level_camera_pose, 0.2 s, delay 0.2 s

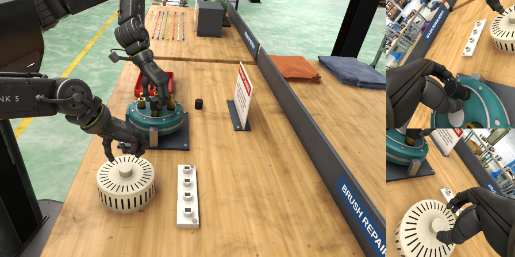R -131 436 516, 0 100 0, 91 0 41, 46, tips 12 10 104, 20 68 105, 6 69 105, -9 33 56, -18 32 50. L -87 421 754, -2 100 1, -84 -2 54, 35, tips 13 -16 104, 20 -63 105, 5 -64 105, -8 -34 55, -18 -33 49. Base. Camera 1435, 4 56 83, 100 -7 0
R467609379500600500591500541046t500500500i500500500m500500500r500500500l500500500 L478605439498600501416498554035t500500500i500500500m500500500r500500500l500500500 B500500500

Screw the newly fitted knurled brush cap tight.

L479605438500600500412500453035l501500501
